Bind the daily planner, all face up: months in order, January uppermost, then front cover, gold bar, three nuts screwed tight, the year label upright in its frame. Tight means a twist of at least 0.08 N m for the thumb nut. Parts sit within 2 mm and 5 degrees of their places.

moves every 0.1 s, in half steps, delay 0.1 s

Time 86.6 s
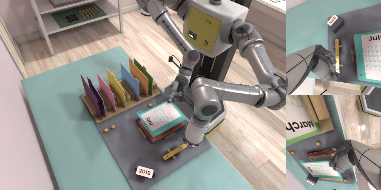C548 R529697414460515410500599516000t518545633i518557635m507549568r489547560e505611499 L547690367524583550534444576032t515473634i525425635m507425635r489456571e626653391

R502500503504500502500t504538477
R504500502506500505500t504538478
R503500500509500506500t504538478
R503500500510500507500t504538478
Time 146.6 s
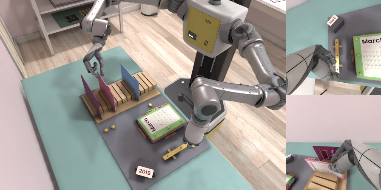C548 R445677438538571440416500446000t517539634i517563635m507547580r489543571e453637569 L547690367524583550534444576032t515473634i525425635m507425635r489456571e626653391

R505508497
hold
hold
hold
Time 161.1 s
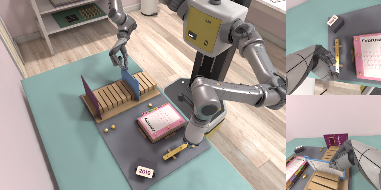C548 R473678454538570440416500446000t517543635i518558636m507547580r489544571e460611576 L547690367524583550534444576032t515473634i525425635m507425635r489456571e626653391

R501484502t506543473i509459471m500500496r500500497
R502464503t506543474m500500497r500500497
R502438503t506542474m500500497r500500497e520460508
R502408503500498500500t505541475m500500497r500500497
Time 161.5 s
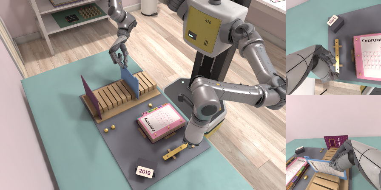C548 R473674454538570440416500446000t518545634i518558635m507547575r489544567e461609577 L547690367524583550534444576032t515473634i525425635m507425635r489456571e626653391

R501384502t505541475m500500497r500501497
R501376502499500498500t505541475i509458471m500500497r500501497
R504382499499504496500t505540475m500500497r500501497
R514406492498510487500t505540475m500500497r500501497e516476498
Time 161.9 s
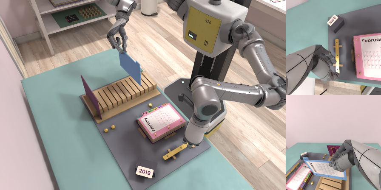C548 R473650454538570440415500447000t518546633i518558635m507548572r489545563e466599582 L547690367524583550534444576032t515473634i525425635m507425635r489456571e626653391

R524442483494518477500t505540475m500500497
R533476474493526470500t505540476m500501498r500501499
R540496469493532466500t505540476
R541504468492534461500t505540476m500501499
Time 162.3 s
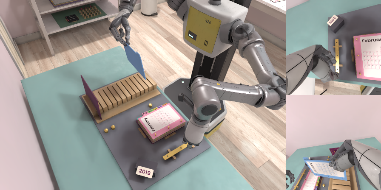C548 R479639449540561432410514460000t518546633i518558635m507548568r489546560e470593580 L547690367524583550534444576032t515473634i525425635m507425635r489456571e626653391

R543504467492534461500t505540476i510457471
R543508467492534461500t505540476
R546514465493534463500t505540476e527474434
R548518464493534463500t505540476e529478430
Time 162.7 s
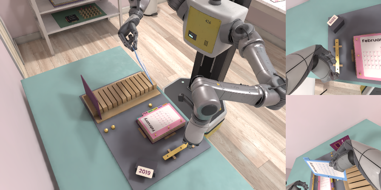C548 R488640441537546419410539481000t518546633i518558635m507549568r489546560e475587569 L547690367524583550534444576032t515473634i525425635m507425635r489456571e626653391

R551520461492534461500t505540476e529484427
R551522461492534461500t505540476
R551522461492534461500t505540476
R552528463492534461500t505540476
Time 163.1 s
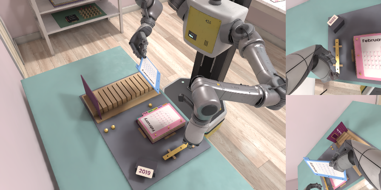C548 R498644431526532409422562499000t518546633i518558635m507549568r489546560e482583555 L547690367524583550534444576032t515473634i525425635m507425635r489456571e626653391

R549540462492534461500t505540476i510457470
R549554462492534461500t504540476
R548566464492534461500t504540476e528526411
R547574466492534461500t504540476e526534413
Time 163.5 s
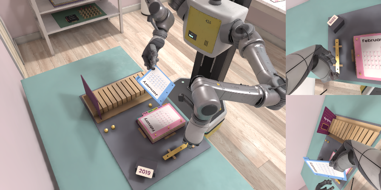C548 R508654422510521403444582512000t518546633i518558635m507549568r489546560e487585538 L547690367524583550534444576032t515473634i525425635m507425635r489456571e626653391

R546578467492534461500t504540476e523546415
R541582471493532463500t504539476e516556420
R536586474494532465500t504539476e512562427
R529588482494528467500t504539476e508566435
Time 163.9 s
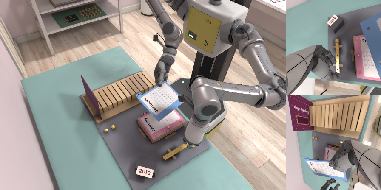C548 R516671414491516402472594518000t518546633i518558635m507549568r489546560e492593521 L547690367524583550534444576032t515473634i525425635m507425635r489456571e626653391

R522588487493526470500t504539476e502570444
R517574493494522475500t504539476e499562457
R512550496496514483500t504539476e497546472
R507526500499508491500t504539476e498530484
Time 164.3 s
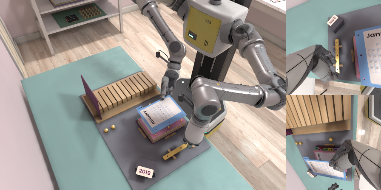C548 R520689411477516404495598517000t518546633i518558635m507549568r489546560e493606509 L547690367524583550534444576032t515473634i525425635m507425635r489456571e626653391

R502508503499502496500t504539477i510456470e498514494
Rt504539477
R500498503t504539477
Rt504539477
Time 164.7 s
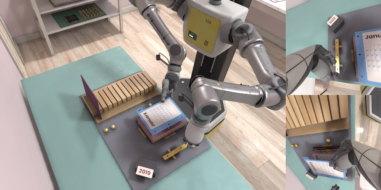C548 R520691411475516404499599517000t518546633i518558635m507549568r489546560e493609508 L547690367524583550534444576032t515473634i525425635m507425635r489456571e626653391

Rt504539477
Rt504539477
Rt504539477
Rt503539477
R501500504498500501500t503539477
R501506504t503539477
R501512504497500502500t503539477
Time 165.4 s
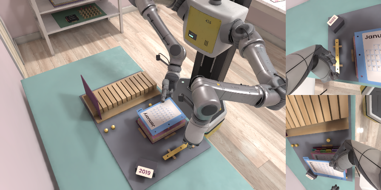C548 R520691411475515404498599516000t518546633i518558635m507549568r489546560e493609507 L547690367524583550534444576032t515473634i525425635m507425635r489456571e626653391

R502514503t503539477
R503512505497500502500t503539477i510456469
R501508504t503539477
R501506504t503539477
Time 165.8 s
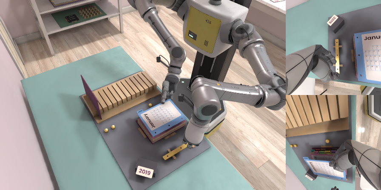C548 R521694411475514404497599515000t518546633i518558635m507549568r489546560e493612506 L547690367524583550534444576032t515473634i525425635m507425635r489456571e626653391

R501504504t503539477
R501504504t503539477
R498504501t503539477
R498502501501500502500t503539477
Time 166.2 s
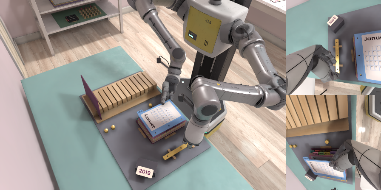C548 R521696411475513404497599514000t518546633i518558635m507549568r489546560e493613506 L547690367524583550534444576032t515473634i525425635m507425635r489456571e626653391

Rt503539477
R502498503504500502500t503539477
R501496502506500505500t503539477
R503494500507500507500t503539477
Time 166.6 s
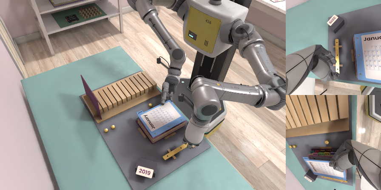C548 R521696411475515404496599516000t518546633i518558635m507549568r489546560e494613505 L547690367524583550534444576032t515473634i525425635m507425635r489456571e626653391

R503492500510500507500t503539477
R500490500510500507500t503539477e517490493
R500492500509500506500t503539477e515492494
R503494500507500503500t503539477
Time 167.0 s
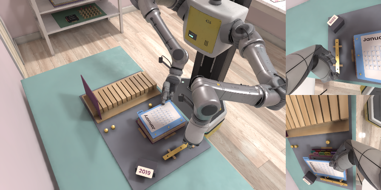C548 R521695411474520405490597523000t518546633i518558635m507549568r489546560e497610504 L547690367524583550534444576032t515473634i525425635m507425635r489456571e626653391

Rt502539477
Rt502539477
Rt502538478
Rt502538478
Rt502538477
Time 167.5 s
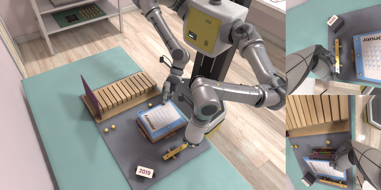C548 R521695410474523406489596526000t518546633i518558635m507549568r489546560e498610504 L547690367524583550534444576032t515473634i525425635m507425635r489456571e626653391

Rt502539477
Rt502538477
Rt500521491i505475488
Rt500499500i500499500
Ri500501500
Ri500501500
Rt500501499
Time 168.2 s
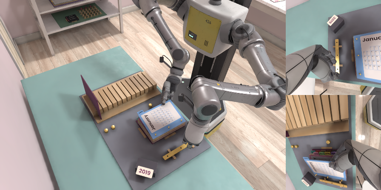C548 R521695410474523406489596526000t517543634i517559636m507549568r489546560e498610504 L547690367524583550534444576032t515473634i525425635m507425635r489456571e626653391

Rt500500499i500500499
Rt500498499i500502499
Rt500498500
R500498507i500502500
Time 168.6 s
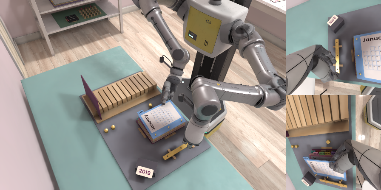C548 R521695410474523406489596526000t517542633i518562635m507549568r489546560e498610504 L547690367524583550534444576032t515473634i525425635m507425635r489456571e626653391

R501500512
R502498520t500501500i500499500
R507494530500498503500t500501500i500499500
R509474540502494506500
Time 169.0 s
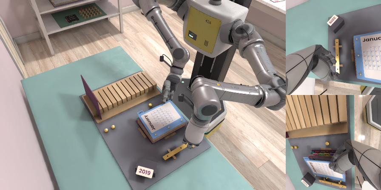C548 R521695413474523406489596526000t517542633i518563635m507549568r489546560e498609504 L547690367524583550534444576032t515473634i525425635m507425635r489456571e626653391

R510444545505486514500
R505414545508476521500t500498500m500500502r500499503e503428549
R499392543511470526500t500497501m500496505r500499506e500416566
R480392537512466531500m500499506r500499506e487428575
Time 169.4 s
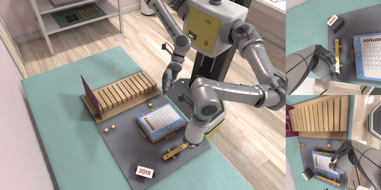C548 R523682422484524404474593528000t517541633i518562635m507549569r489546562e498598511 L547690367524583550534444576032t515473634i525425635m507425635r489456571e626653391

R450408526512464531500t500498501m500498505r500499506e468452579
R421428517513464532500m500501507r500499505
R405442511512462533500r500499504
R397452510512462533500
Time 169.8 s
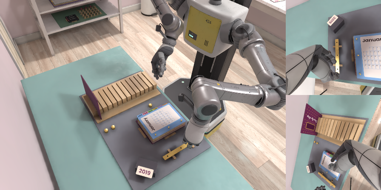C548 R512665427503532405447581526000t517539634i518562635m507546577r489544570e493586529 L547690367524583550534444576032t515473634i525425635m507425635r489456571e626653391

R390458512512462533500i499500500m500500502
R386470515513462535500
R378488518513462535500e444534560
R374500519512462533500e445542557
